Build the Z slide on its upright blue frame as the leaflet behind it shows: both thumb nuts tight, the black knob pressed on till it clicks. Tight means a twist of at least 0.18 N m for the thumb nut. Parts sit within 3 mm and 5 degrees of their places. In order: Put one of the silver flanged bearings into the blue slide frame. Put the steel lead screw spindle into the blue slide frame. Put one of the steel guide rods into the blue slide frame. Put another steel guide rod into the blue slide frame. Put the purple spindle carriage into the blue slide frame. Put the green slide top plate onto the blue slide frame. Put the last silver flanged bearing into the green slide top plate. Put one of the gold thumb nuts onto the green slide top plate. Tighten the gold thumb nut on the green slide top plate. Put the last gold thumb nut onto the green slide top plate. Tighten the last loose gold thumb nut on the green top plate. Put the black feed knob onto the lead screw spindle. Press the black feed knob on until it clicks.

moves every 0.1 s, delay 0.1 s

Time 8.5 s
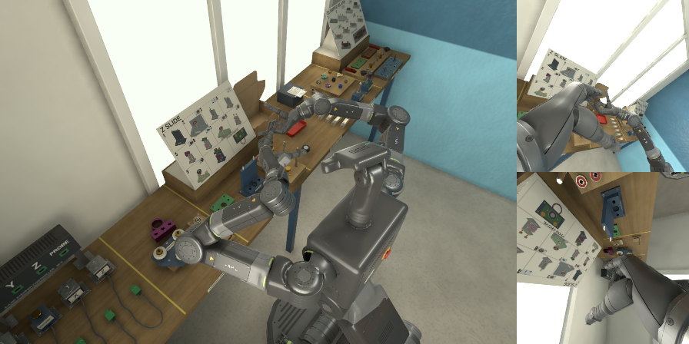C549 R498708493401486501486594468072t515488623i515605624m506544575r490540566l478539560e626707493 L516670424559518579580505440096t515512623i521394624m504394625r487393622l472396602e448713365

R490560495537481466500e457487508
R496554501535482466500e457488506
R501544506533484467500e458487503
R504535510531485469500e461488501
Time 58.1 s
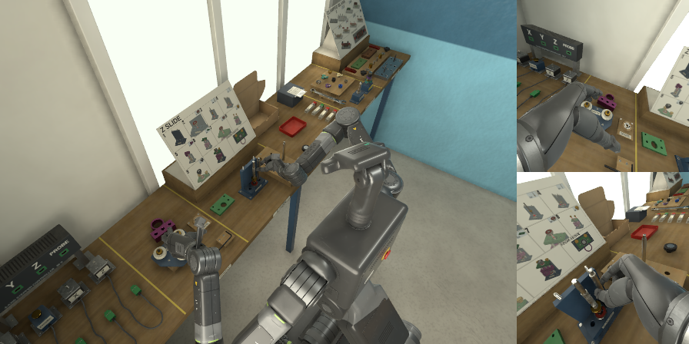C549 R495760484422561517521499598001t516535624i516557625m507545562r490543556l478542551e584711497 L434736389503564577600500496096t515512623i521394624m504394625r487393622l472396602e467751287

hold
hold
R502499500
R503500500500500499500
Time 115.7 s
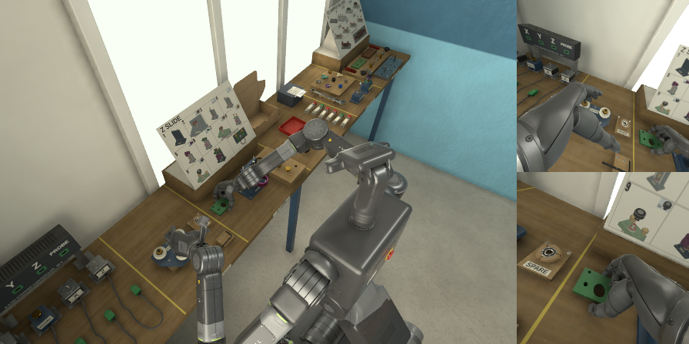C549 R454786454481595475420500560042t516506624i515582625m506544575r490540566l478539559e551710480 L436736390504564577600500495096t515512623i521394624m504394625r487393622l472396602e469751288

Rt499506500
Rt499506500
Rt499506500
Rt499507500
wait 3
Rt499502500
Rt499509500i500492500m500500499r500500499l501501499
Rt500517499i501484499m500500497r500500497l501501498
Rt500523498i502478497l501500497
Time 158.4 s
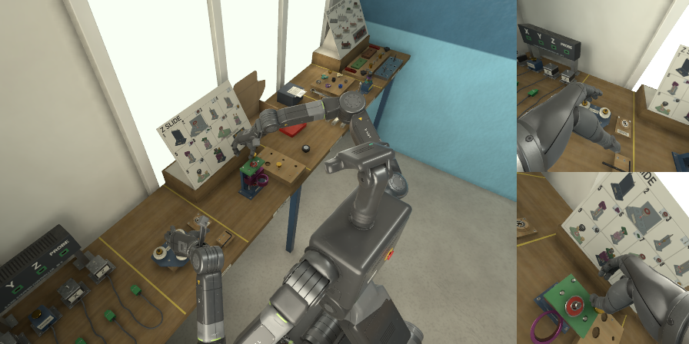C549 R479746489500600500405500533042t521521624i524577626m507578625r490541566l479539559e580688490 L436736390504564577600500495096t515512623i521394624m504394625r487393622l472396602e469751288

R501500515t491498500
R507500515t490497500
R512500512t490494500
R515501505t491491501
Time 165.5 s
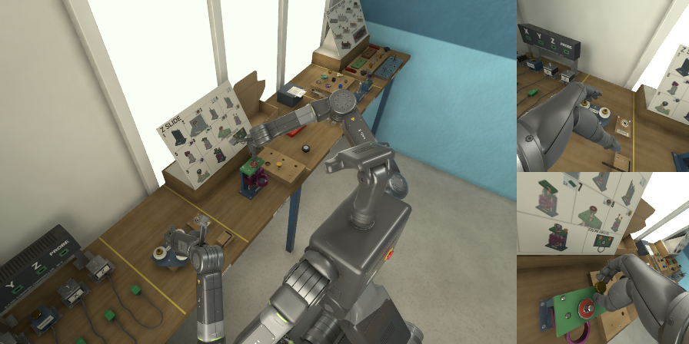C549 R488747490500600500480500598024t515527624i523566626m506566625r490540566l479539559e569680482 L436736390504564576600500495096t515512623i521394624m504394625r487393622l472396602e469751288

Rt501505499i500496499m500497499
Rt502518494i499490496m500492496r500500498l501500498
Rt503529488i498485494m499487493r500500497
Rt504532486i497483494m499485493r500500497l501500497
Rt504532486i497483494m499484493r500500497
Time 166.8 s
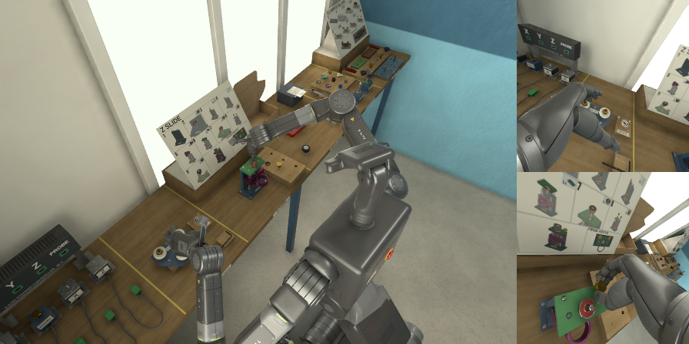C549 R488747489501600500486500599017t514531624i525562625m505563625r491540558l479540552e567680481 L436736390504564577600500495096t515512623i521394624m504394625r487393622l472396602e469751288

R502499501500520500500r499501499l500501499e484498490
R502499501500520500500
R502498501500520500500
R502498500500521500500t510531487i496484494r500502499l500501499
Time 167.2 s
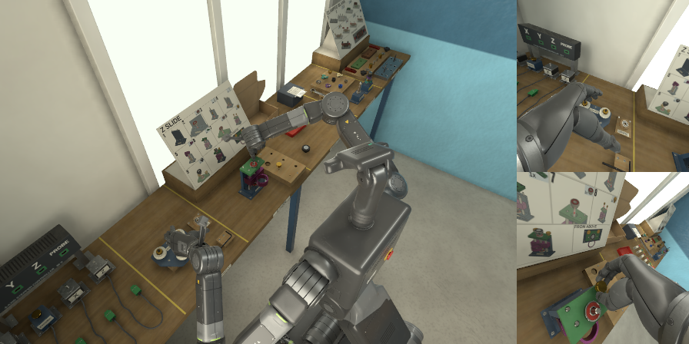C549 R488747489500600500510500599016t510531623i525560625m505563625r490541557l478541551e562679478 L436736390504564577600500495096t515512623i521394624m504394625r487393622l472396602e469751288

R503498500500521500500
R503499500500521500500t513532486m500483492
R503499500500520500500
R503498500500517500500t515532486
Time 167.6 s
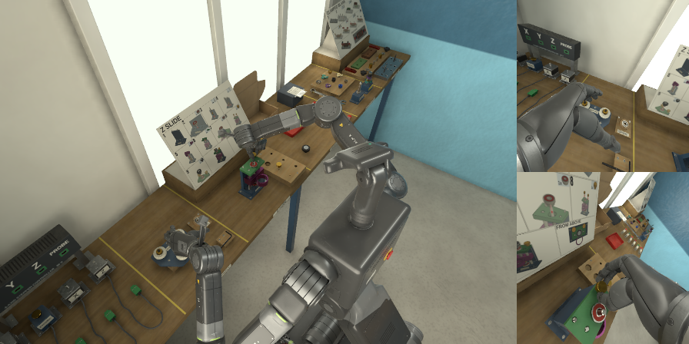C549 R488747490500600500537500593016t508531623i525560625m507564625r490543556l478542551e556681475 L436736390504564576600500495096t515512623i521394624m504394625r487393622l472396602e469751288

R503498500500513500500
R503499499500510500500
R504499499500508500500t517532486
R504498499499507500500
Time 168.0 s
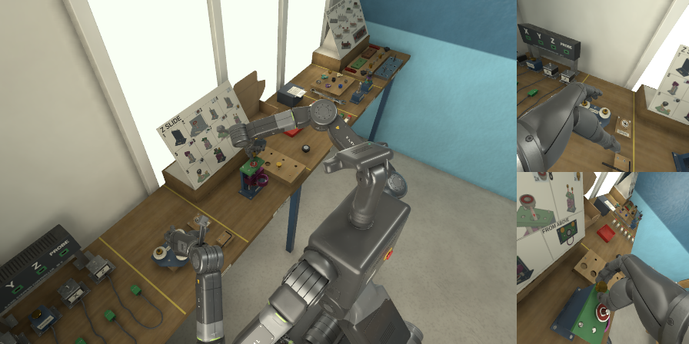C549 R487747490500600500552500585016t508531623i525559625m507564625r490543556l478542551e552683473 L436736390504564576600500495096t515512623i521394624m504394625r487393622l472396602e469751288

R504498499499507500500t518533486
R503499499500507500500
R503499499500508500500t518533485m498481491
R502499500500498500500
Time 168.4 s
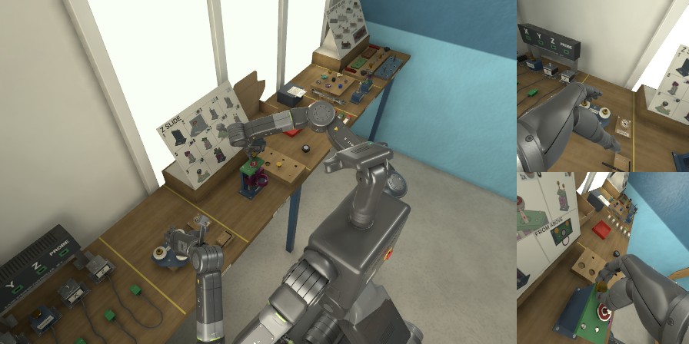C549 R487747490500600500560500580016t510531624i525559625m507564625r490543556l478542551e550684472 L436736390504564576600500495096t515512623i521394624m504394625r487393622l472396602e469751288

Rt518533485i496485494
hold
hold
hold
Rt509518494i497492497m499490496
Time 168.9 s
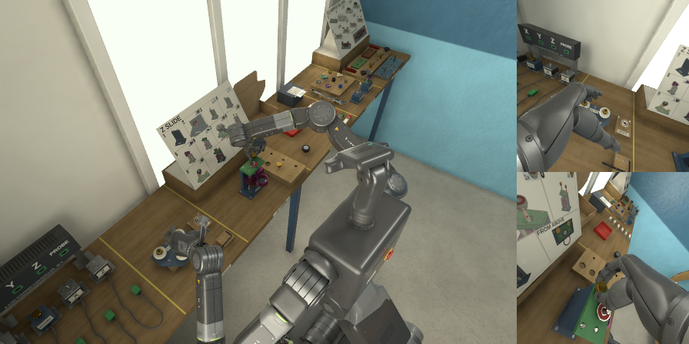C549 R488747490500600500556500583017t513530624i525560625m507564625r490543556l478542551e551684472 L436736390504564577600500495096t515512623i521394624m504394625r487393622l472396602e469751288

Rt499500500i500500501m500499500
Rt500499500i500501500m500501500
Rt500499500i500502500m500501500
R502499499t501499499i500502499m500502499
Rt501498500i500502500m500503500
Rt502492500i500510500m500508500r500500503l500499503
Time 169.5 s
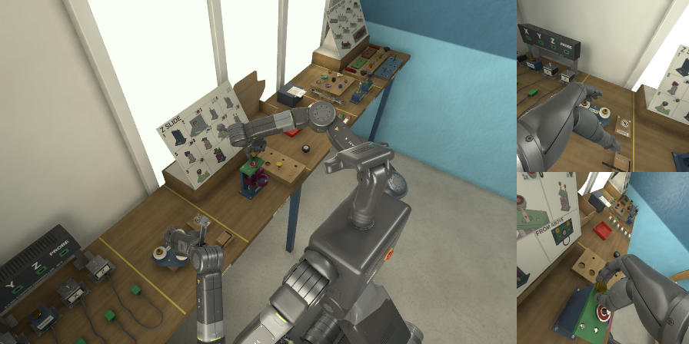C549 R488747490500600500557500582022t512527624i525562625m507566625r490543556l478542551e551684472 L436736390504564577600500495096t515512623i521394624m504394625r487393622l472396602e469751288

Rt502493500i499512499m499506500r500499504
Rt502496500i498508500m499503500r500498507l501498506
Rl500499503
R502492501i499499500r500501503
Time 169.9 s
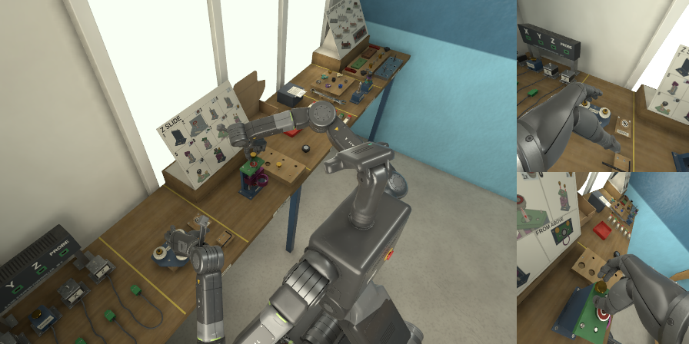C549 R488746490500600500557500582037t514521624i525573625m507573625r490541560l478540554e551684472 L436736390504564577600500495096t515512623i521394624m504394625r487393622l472396602e469751288

R504480501i500499500r500500502l500500502
R511474505500499501500r500500502
R524479510500496500500
R528489512500491500500r500499501l501500502
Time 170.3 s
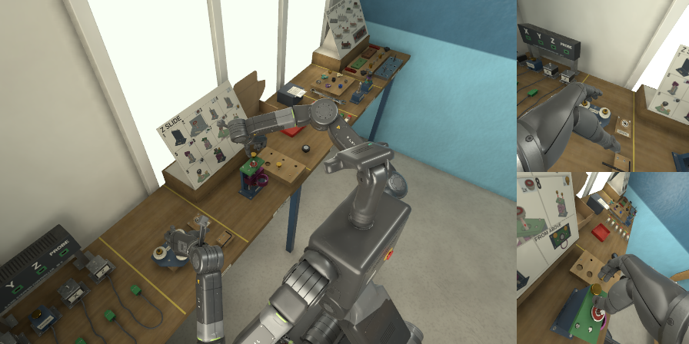C549 R490740491499600500556500583036t515521624i524573625m506572625r490541565l478540558e556679474 L436736390504564577600500495096t515512623i521394624m504394625r487393622l472396602e469751288

R521498509499485500500r500499501
R513503505499481500500
R510505504500480500500l500499501
R510506504500479500500
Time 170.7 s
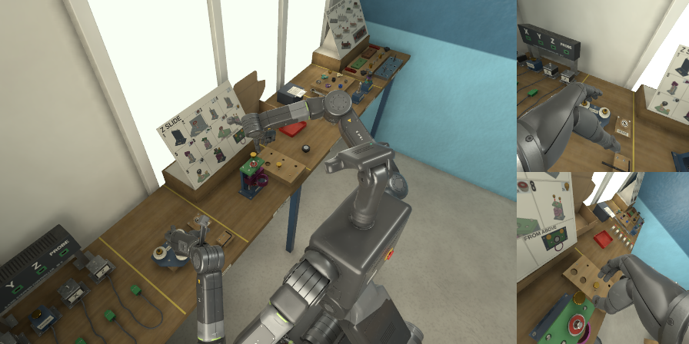C549 R497739494500600499540501591036t515521624i524573625m506572625r490540566l479540559e565677479 L436736390504564576600500495096t515512623i521394624m504394625r487393622l472396602e469751288

R511508505500479500500
R513509505500479500500
R513510506500480500500
R513510506500479500500
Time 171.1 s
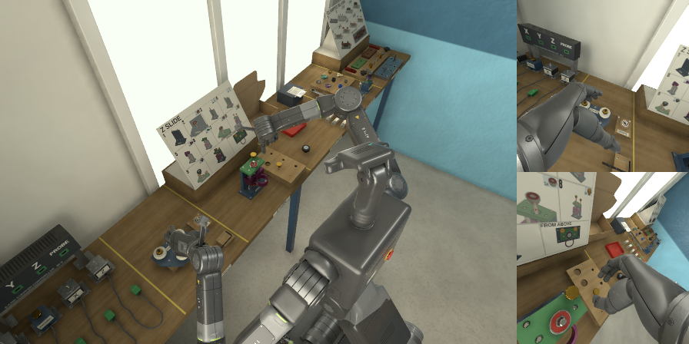C549 R501742496500600500513500599036t515521624i524573625m506572625r490540566l479539560e575678484 L436736390504564577600500495096t515512623i521394624m504394625r487393622l472396602e469751288

R513511506500479500500e529504510
R514511505500479500500
R514511506500479500500
R514511506500479501500
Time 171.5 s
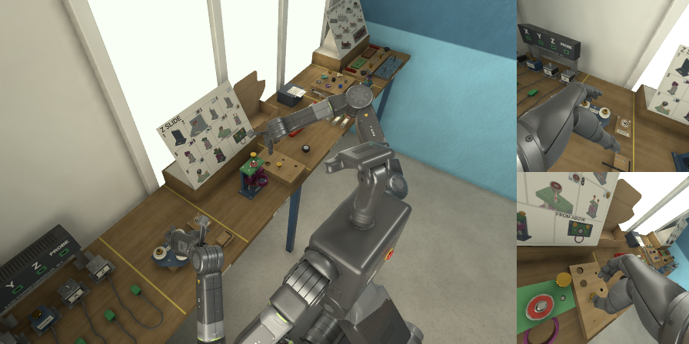C549 R506747498501600500483500599036t515521624i524573625m506572625r490540566l479539560e586679488 L436736390504564577600500495096t515512623i521394624m504394625r487393622l472396602e469751288

R514512506500480500500
R513512506500480500500
R513511506500479500500
R512510505500479500500
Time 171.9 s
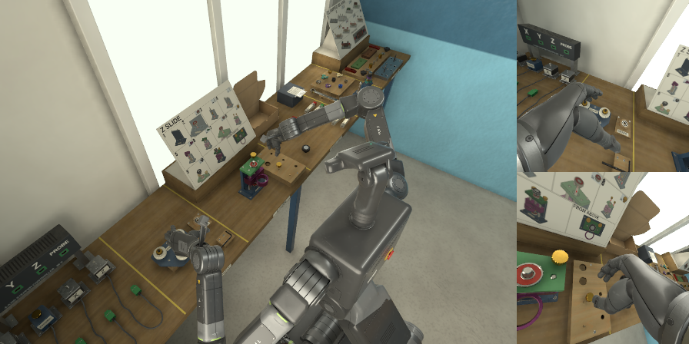C549 R511752501501600500456500590036t515521624i524573625m506572625r490540566l479539560e598684492 L436736390504564577600500495096t515512623i521394624m504394625r487393622l472396602e469751288

R510509504500479500500
R509513504500481500500
R511519505499485501500e519511501
R510524504499491501500e513513502
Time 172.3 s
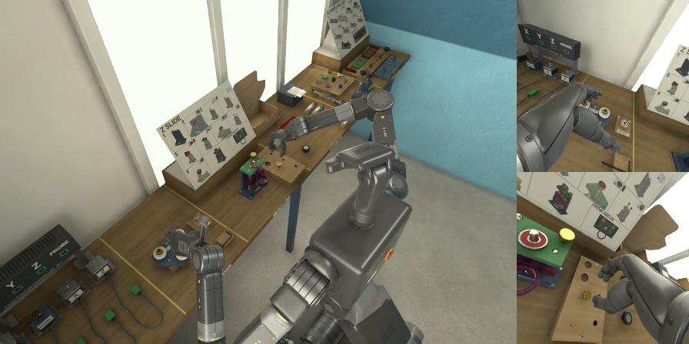C549 R515756503501600500432500573036t515521624i524573625m506572625r490540566l479539560e608690494 L436736390504564577600500495096t515512623i521394624m504394625r487393622l472396602e469751288

R506525502500495500500e506518504
R502520500e502520505
R501511500500500500500e500510502
Re501504501
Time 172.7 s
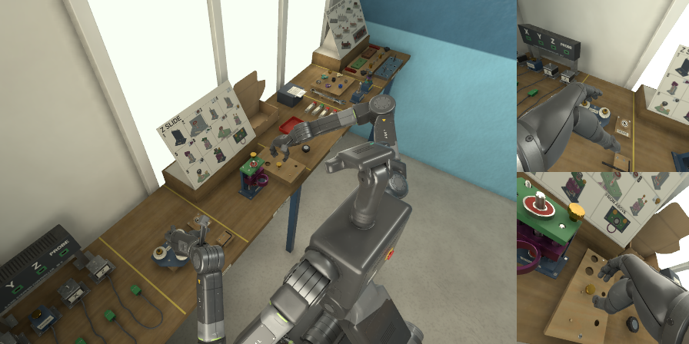C549 R518766504501600500425501567036t515521624i524573625m506572625r490540566l479539560e612696495 L436736390504564576600500495096t515512623i521394624m504394625r487393622l472396602e469751288

hold
R500498500
hold
hold
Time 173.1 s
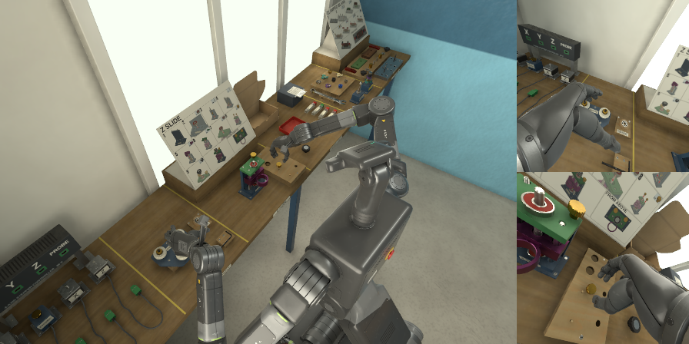C549 R518767504500600500426500567036t515521624i524573625m506572625r490540566l479539560e612697495 L436736390504564577600500495096t515512623i521394624m504394625r487393622l472396602e469751288

hold
R500499500
R499499500
hold
hold
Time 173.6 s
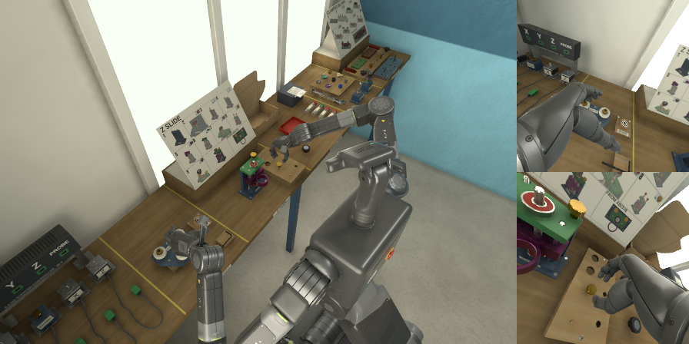C549 R517767504500600500426500567036t515521624i524573625m506572625r490540566l479539560e612697495 L436736390504564577600500495096t515512623i521394624m504394625r487393622l472396602e469751288

hold
R500506500
R500513500
R500520500
R500521501
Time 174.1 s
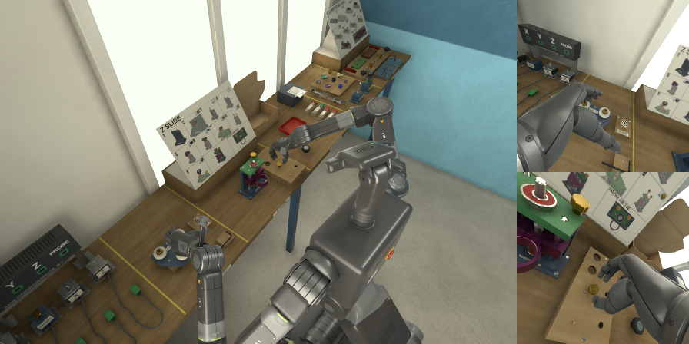C549 R517771504501600500426500567036t515521624i524573625m506572625r490540566l479539560e610699496 L436736390504564577600500495096t515512623i521394624m504394625r487393622l472396602e469751288

R500518500
R500512500
hold
R501501500
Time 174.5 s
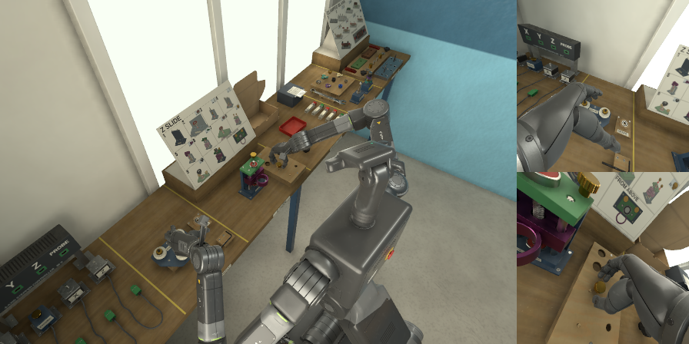C549 R517777504501600500426501567036t515521624i524573625m506572625r490540566l479539560e609701496 L436736390504564576600500495096t515512623i521394624m504394625r487393622l472396602e469751288

hold
Rt500504500i500496500m500495500
hold
Rt500504500i500495500m500495500
Rt500503500i500495500m500495500
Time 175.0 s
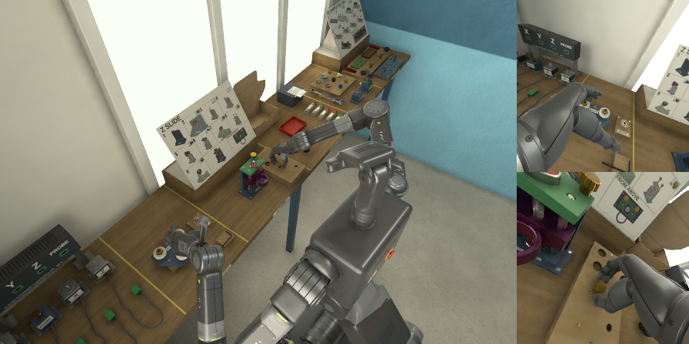C549 R517777504500600500426500567029t515524624i524569625m506568625r490540566l479539560e609702496 L436736390504564576600500495096t515512623i521394624m504394625r487393622l472396602e469751288

Rt500503500i500495500m500495500
Rt500503500i500495500m500495500
Rt500503500i500495500m500495500
Rt500499500i500495500m500500499
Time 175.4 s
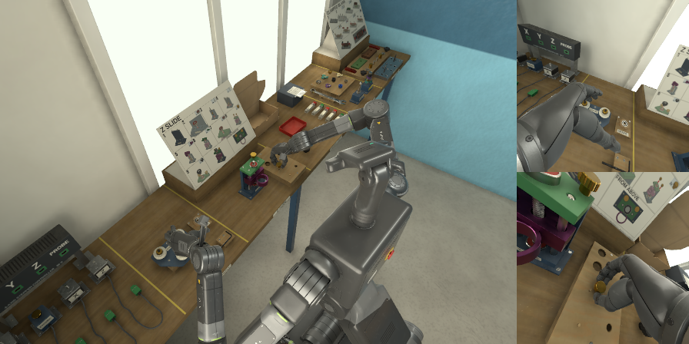C549 R517777504500600500426500567021t515527624i524563626m506563626r490540566l479539560e609702496 L436736390504564576600500495096t515512623i521394624m504394625r487393622l472396602e469751288

Rt500503499i500499499m500498499
Rt501511498i499497499m500496498r500500498l500501498
Rt502517496i499495498m499493498r500500497l501500497
Rt501515496r500500497l501501497
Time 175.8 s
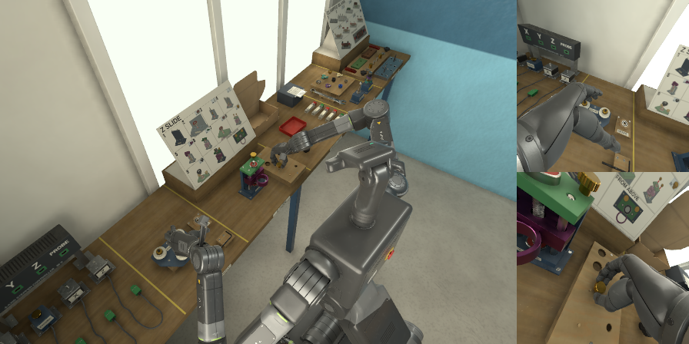C549 R517777504500600500426500567020t515528624i524562625m507562625r490540565l478539559e609702496 L436736390504564576600500495096t515512623i521394624m504394625r487393622l472396602e469751288

R500497500t501515496i499492498m499491497r500500497l501501497
R500492500r500500497
R497483498500499501500i498491497r500500497l500500498
R492473494500498501500r500500497l500500498e497484497
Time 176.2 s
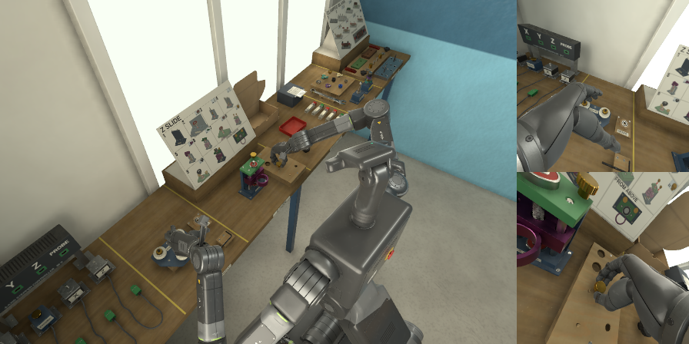C549 R516774504500600500426500567018t515528624i524562625m506561625r490540561l479540555e610701496 L436736390504564576600500495096t515512623i521394624m504394625r487393622l472396602e469751288

R487464490500496500500t501516495l500500498e493481497
R482458486500495499500t501517495r500501497l500501498e488478496
R478452485500494500500l500501498
R478453484500493500500
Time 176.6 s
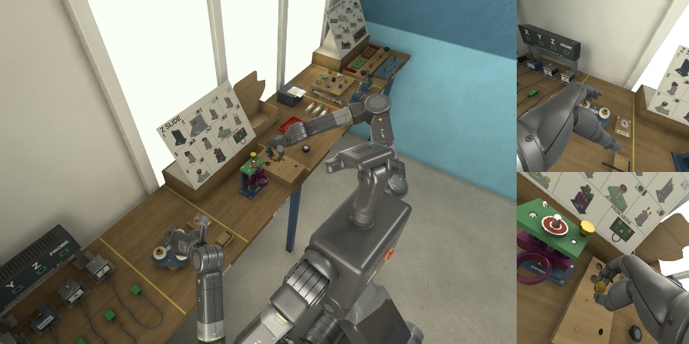C549 R510758499500600500421500562018t515528624i524562625m506561625r490541557l479541552e606692494 L436736390504564576600500495096t515512623i521394624m504394625r487393622l472396602e469751288

R477452484500493500500m500491496r499501499l500501499
R476453483500493500500
R473459480500492500500
R468467477500490500500r500502499l500500499
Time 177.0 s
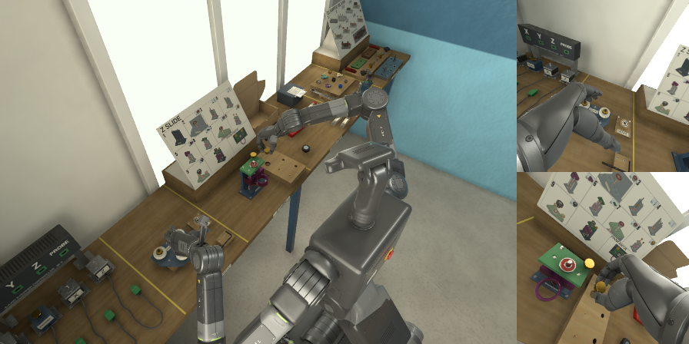C549 R500740491500600500415500553018t515528624i524562625m506561625r490541557l478542551e598684492 L436736390504564576600500495096t515512623i521394624m504394625r487393622l472396602e469751288

R462480473500489500500e465488492
R458494471500488501500e460494492
R460506472500488501500e462500493
R466513476500489501500
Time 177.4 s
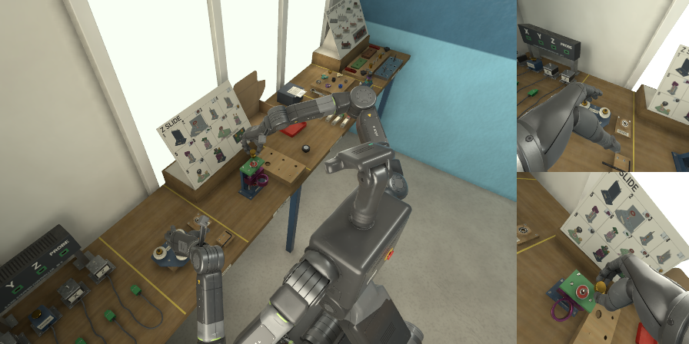C549 R486736481500600500409500541018t515528624i524562625m506561625r490543556l478542551e587681489 L436736390504564577600500495096t515512623i521394624m504394625r487393622l472396602e469751288

R476515483500493500500
R489516491500497500500
R498511497
R502505500
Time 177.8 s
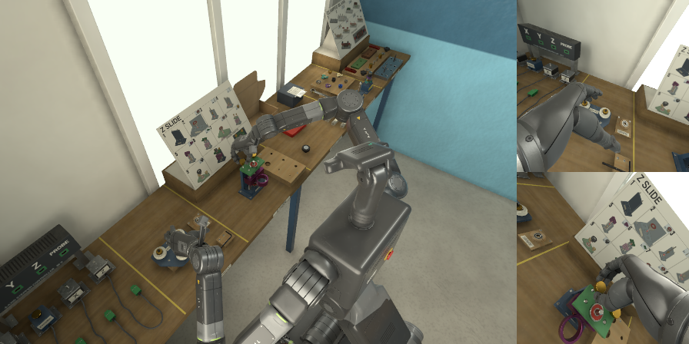C549 R477742475501600500406501533018t515528624i524562625m506561625r490543556l478542551e576684487 L436736390504564577600500495096t515512623i521394624m504394625r487393622l472396602e469751288

R502500501500500501500
hold
hold
hold
R502499500
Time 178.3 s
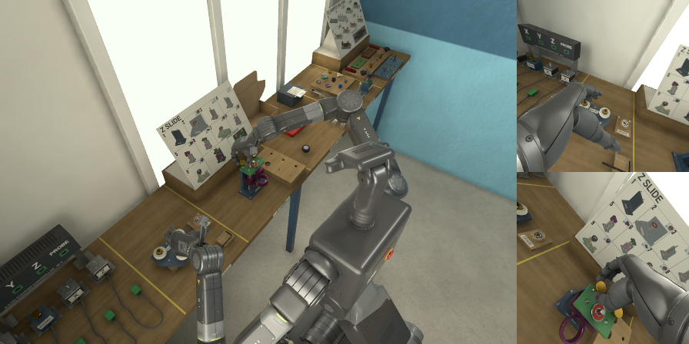C549 R477743475500600500406500533018t515528624i524562625m506561625r490543556l478542551e576685488 L436736390504564577600500495096t515512623i521394624m504394625r487393622l472396602e469751288

hold
R502500501
R502502501
R502504501
R502504500
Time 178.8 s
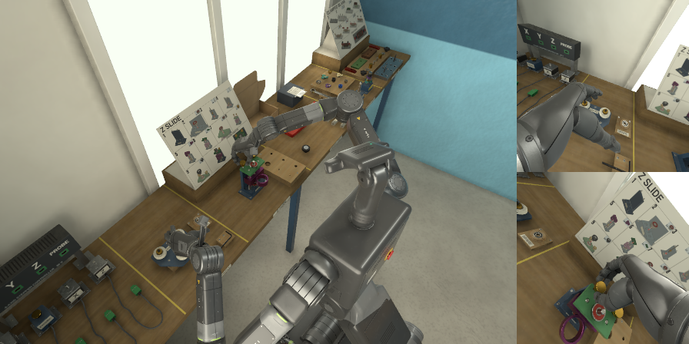C549 R477744475500600500406500533018t515528624i524562625m506561625r490543556l478542551e577685488 L436736390504564577600500495096t515512623i521394624m504394625r487393622l472396602e469751288

R502504501
R501503501
R501503500
Rt500516495
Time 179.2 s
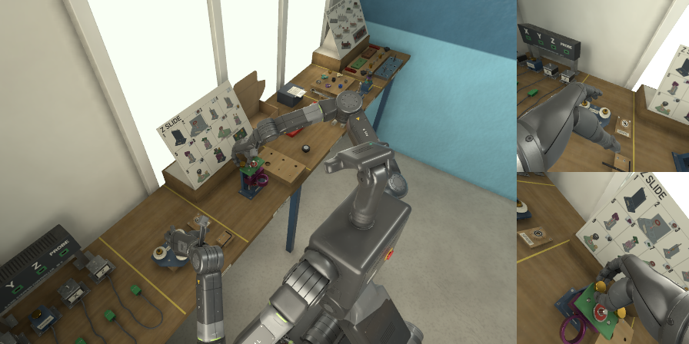C549 R477745475500600500406500533018t515529624i524562625m506561625r490543556l478542551e577686488 L436736390504564577600500495096t515512623i521394624m504394625r487393622l472396602e469751288

hold
R502499500
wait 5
R502499500500515500500t500519494i498490497m500489495
R502499500500532500500t501520494
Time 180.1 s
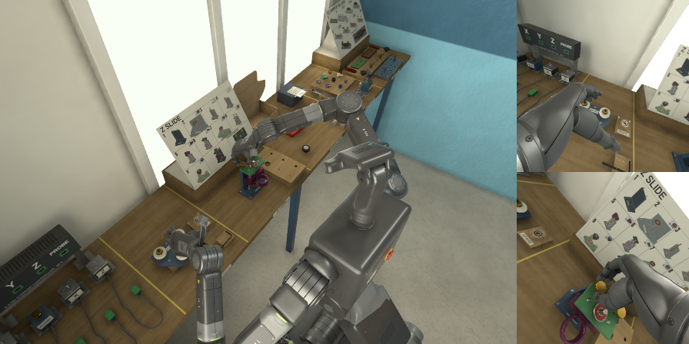C549 R477745475500600500408500539018t514529624i524562625m506562625r490543556l478542551e576685488 L436736390504564576600500495096t515512623i521394624m504394625r487393622l472396602e469751288

R502499500500546500500i498489497m500488495
R502499500500553500500
R502499500500557500500
R502499500501558500500e453493467
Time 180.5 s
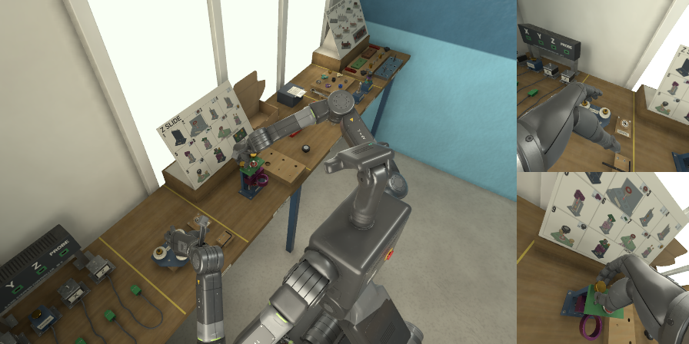C549 R477745475500600499446500584018t514529624i524562626m506562625r490543556l478542551e567680482 L436736390504564577600500495096t515512623i521394624m504394625r487393622l472396602e469751288

R501499500501558500500
R501499500500559500500
R502499500500558500500
R501499500500556500500e461529474
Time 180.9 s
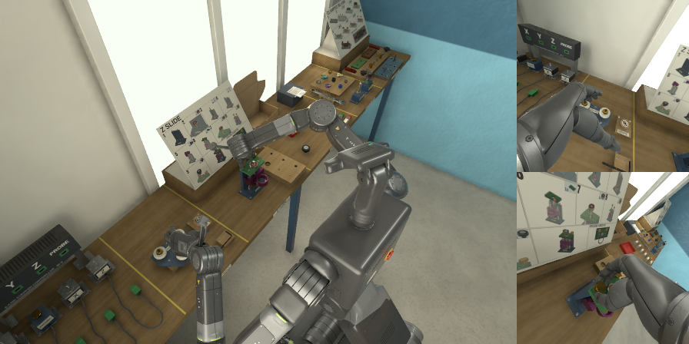C549 R477745475500600500523500597018t513529624i523561626m506562625r490543556l478542551e550680469 L436736390504564576600500495096t515512623i521394624m504394625r487393622l472396602e469751288

R501499500500551500500e466536479
R502499500500539500500t503515496i499493498m500491496
R502500500500510500500t501505499i500498499m500497499
R501499500500479500500t500499500i500501500m500501500e512495513
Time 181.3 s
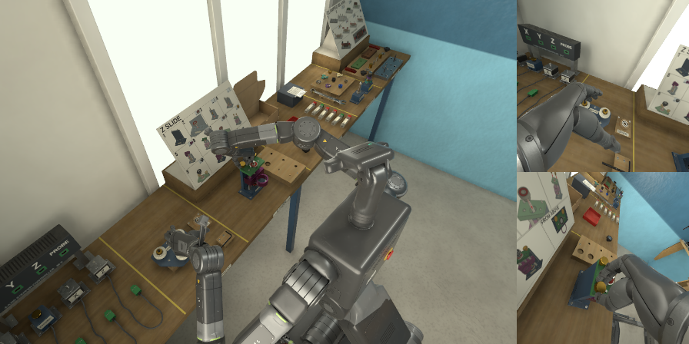C549 R477745475500600500576500565018t513529624i524561626m507562626r490543556l478542551e537692460 L436736390504564576600500495096t515512623i521394624m504394625r487393622l472396602e468751288

R501499500500457500500t500499500i500501500
R502499501500446500500t500498500i499501500m500501500
R502499500500443500500t500498500i500502500m500502500
R501499500499442500500e542492533
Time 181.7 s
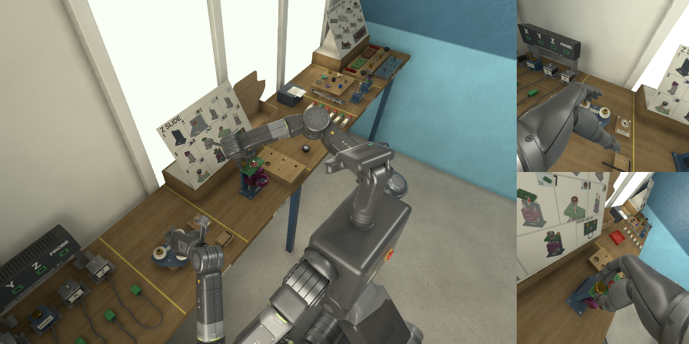C549 R477746476500600500526499597023t513526624i523564626m506564626r490543556l478542551e545687468 L436736390504564577600500495096t515512623i521394624m504394625r487393622l472396602e469751288

R501499500499442500500i500501500
R502498500500443501500t500501500i500502500m500502500r500499502l500499501
R502498500500443501500t501502500r500497504l501498505
R502499500499444501500t502503500i500496499m500496499r500497510l501498509
